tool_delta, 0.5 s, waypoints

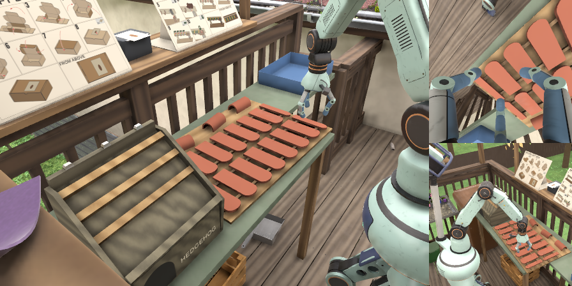R 327 589 1041, 0 100 -1, -92 0 40, 76, tips 0 -46 146, 40 23 147, -40 23 147. Base. Camera 728, -3 57 82, 100 4 0

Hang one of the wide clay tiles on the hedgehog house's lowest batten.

R468498582499499537501t500500500i500501500m500500500 B500500500
